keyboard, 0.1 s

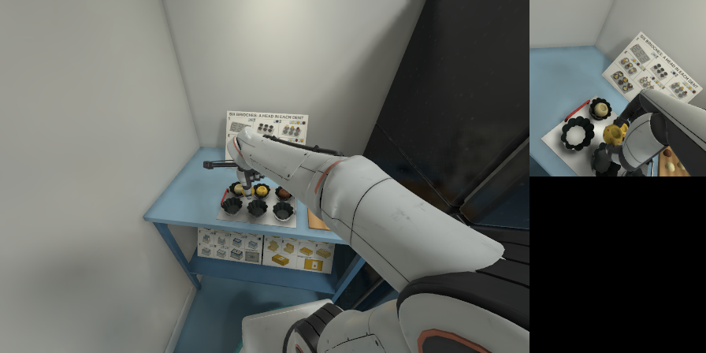R -61 475 505, 2 100 -1, -4 1 100, 23, tips 21 36 176, 21 98 178, 9 63 91, -14 59 82, -31 58 74. Base. Head -10 39. Camera 1441, 0 63 78, 100 0 0

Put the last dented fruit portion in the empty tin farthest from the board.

> a17 f1 s3 q1 x15
